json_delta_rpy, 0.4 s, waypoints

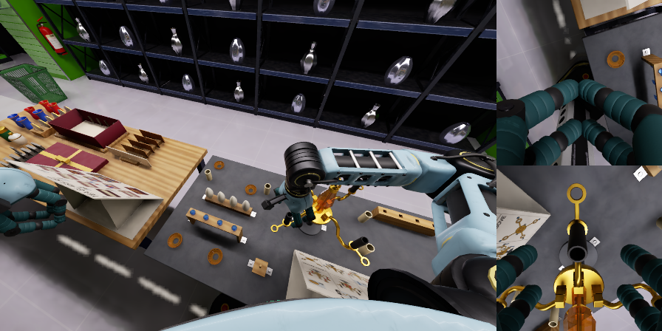R 322 -178 272, 4 -12 -99, 97 24 1, 64, tips 19 -40 131, 19 40 131, -19 40 131, -19 -41 131. L 341 371 399, 0 0 -100, 67 -75 0, 0, tips 19 6 130, 19 -7 131, -19 -4 130, -19 9 131. Base. Head -10 50. Camera 128 -13 736, 63 -11 -77, -17 -98 0

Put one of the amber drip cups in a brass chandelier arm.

{"right": {"position": {"x": -27.5, "y": 149.9, "z": -21.6}, "rotation": {"roll": 2.5, "pitch": 0.9, "yaw": -28.4}, "thumb": {"thumb_x": 0.0, "thumb_y": -0.1, "thumb_z": 0.0}, "index": {"index_x": 0.0, "index_y": 0.1, "index_z": -0.1}, "middle": {"middle_x": 0.0, "middle_y": 0.3, "middle_z": 0.1}, "ring": {"ring_x": 0.0, "ring_y": 0.0, "ring_z": 0.1}}, "left": {"position": {"x": -0.2, "y": 1.1, "z": -0.3}, "rotation": {"roll": -0.1, "pitch": 0.0, "yaw": 0.0}, "thumb": {"thumb_x": 0.0, "thumb_y": -1.6, "thumb_z": -0.6}, "index": {"index_x": 0.0, "index_y": 3.2, "index_z": -1.9}, "middle": {"middle_x": 0.0, "middle_y": 3.6, "middle_z": -1.8}, "ring": {"ring_x": 0.0, "ring_y": -3.5, "ring_z": -1.6}}, "base": {"forward": -0.2, "left": 0.0, "turn_left": 0.0}}
